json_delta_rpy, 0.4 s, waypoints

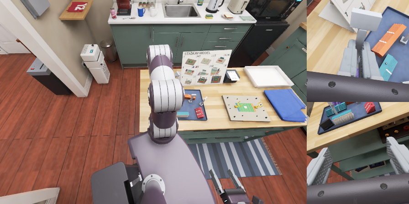R 251 -88 192, 29 87 -39, 90 -38 -19, 94. L 306 550 200, 75 15 -65, 5 -99 -16, 11. Base. Head 67 60. Camera -67 63 851, 21 46 -86, 92 -38 2

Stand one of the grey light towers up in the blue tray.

{"right": {"position": {"x": 0.1, "y": -0.3, "z": -0.2}}, "left": {"position": {"x": -70.2, "y": -67.8, "z": -30.8}, "rotation": {"roll": -9.0, "pitch": -3.3, "yaw": -23.1}, "grip": 0.00}, "base": {"forward": -0.1, "left": 0.0, "turn_left": 0.0}, "head": {"pan": -0.1, "tilt": 0.0}}
